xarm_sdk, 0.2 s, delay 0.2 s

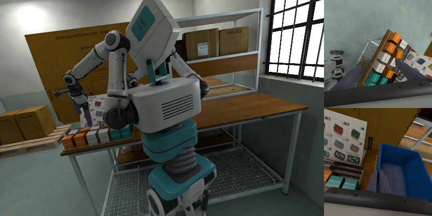R 475 -44 1127, 61 -36 -70, -40 -91 12, 9. L 408 340 1139, 34 0 -94, 92 23 33, 128. Base. Camera -561 372 1430, 81 -48 -33, -54 -83 -14
right.set_servo_cartesian([474.5, -44.0, 1127.1, 170.5, -44.8, -17.2])
right.set_gripper_position(59)
left.set_servo_cartesian([407.6, 339.8, 1138.6, 160.5, 4.3, 102.5])
left.set_gripper_position(850)
base.move(0.0, 0.0, 0.0)

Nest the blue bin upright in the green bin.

right.set_servo_cartesian([473.4, -41.5, 1132.4, 170.3, -44.5, -17.7])
right.set_gripper_position(251)
left.set_servo_cartesian([407.1, 340.0, 1138.7, 160.5, 4.3, 102.4])
